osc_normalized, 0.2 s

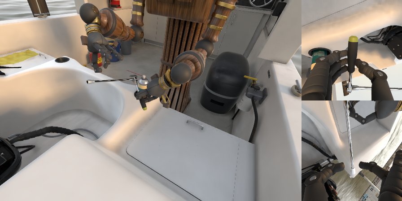R 538 -101 761, 40 57 -72, 4 77 63, 32, tips 0 -26 129, 23 103 129, 0 24 130, -23 103 129. L 453 32 630, 6 -67 -74, 91 -26 31, 13, tips 0 15 144, 23 -17 146, 0 -15 146, -23 -16 146. Camera 889 308 1041, -68 -35 -64, -51 86 7

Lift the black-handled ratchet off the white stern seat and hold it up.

[0.004, 0.010, -0.011, 0.000, 0.000, 0.000, 0.51, 0.000, 0.012, -0.002, 0.000, 0.000, 0.000, 0.000, -0.010, 0.000, 0.000, 0.000, 0.000, 0.000, 0.000, 0.000, 0.000, 0.000, 0.000, 1.00, 0.000, 0.000, 0.000, 0.000, 0.000, 0.000, 0.000, 0.000, 0.000, 0.000, 0.000, 0.000]
